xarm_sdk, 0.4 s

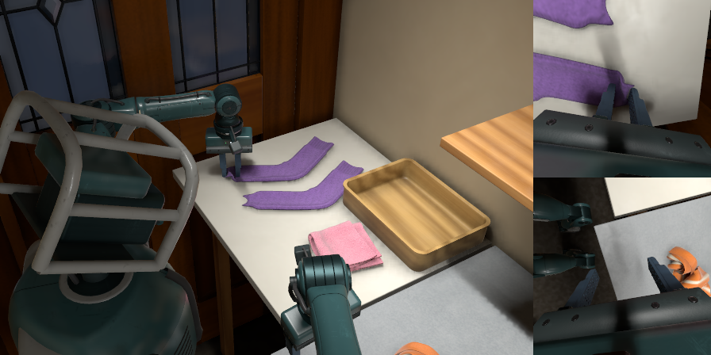R 344 -75 956, 12 25 -96, 96 21 17, 80. L 337 551 834, 1 1 -100, -97 25 -1, 23. Base. Camera 107 -611 1731, 21 76 -61, 96 -27 0
right.set_servo_cartesian([343.7, -75.3, 955.8, 169.8, -12.2, 104.3])
right.set_gripper_position(620)
left.set_servo_cartesian([337.1, 550.6, 833.8, -179.4, 0.9, -104.3])
left.set_gripper_position(177)
base.move(0.0, 0.0, 0.0)

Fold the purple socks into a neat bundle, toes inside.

right.set_servo_cartesian([343.8, -74.6, 956.2, 169.7, -12.2, 104.4])
left.set_servo_cartesian([344.2, 549.7, 828.8, -180.2, 0.7, -104.2])
left.set_gripper_position(49)
base.move(-0.1, 0.1, 0.0)
